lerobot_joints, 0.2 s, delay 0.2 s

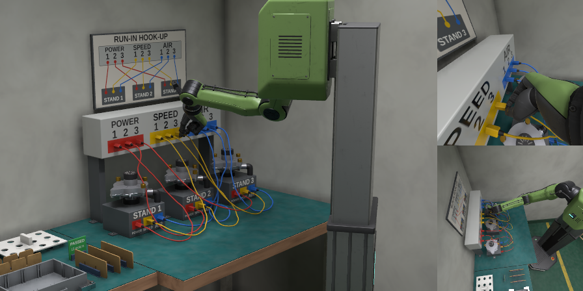R joints 13 41 83 -84 130, 508 -562 264, 58 -17 -79, -48 -86 -17, 0, tips 13 39 124, 16 55 125, 6 44 65, -10 41 57. Torso joints 867. Base. Camera -197 1707 733, 24 -95 -21, -97 -25 -1
{"j1.pos": 13.3, "j2.pos": 40.9, "j3.pos": 83.3, "j4.pos": -83.5, "j5.pos": 129.5, "grip.pos": 0, "thumb_x.pos": 12.5, "thumb_y.pos": 39.2, "thumb_z.pos": 123.7, "index_x.pos": 16.2, "index_y.pos": 54.6, "index_z.pos": 125.5, "middle_x.pos": 6.4, "middle_y.pos": 44.0, "middle_z.pos": 65.3, "ring_x.pos": -9.9, "ring_y.pos": 41.4, "ring_z.pos": 57.2, "t1.pos": 867.3, "forward.pos": 0.0, "left.pos": 0.0, "turn_left.pos": 0.0}

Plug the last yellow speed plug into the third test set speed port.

{"j1.pos": 16.0, "j2.pos": 40.0, "j3.pos": 80.1, "j4.pos": -81.3, "j5.pos": 127.8, "grip.pos": 0, "thumb_x.pos": 19.3, "thumb_y.pos": 69.2, "thumb_z.pos": 109.0, "index_x.pos": 22.7, "index_y.pos": 24.4, "index_z.pos": 109.3, "middle_x.pos": 6.5, "middle_y.pos": 45.1, "middle_z.pos": 62.7, "ring_x.pos": -9.9, "ring_y.pos": 42.7, "ring_z.pos": 55.5, "t1.pos": 867.4, "forward.pos": 0.0, "left.pos": 0.0, "turn_left.pos": 0.0}
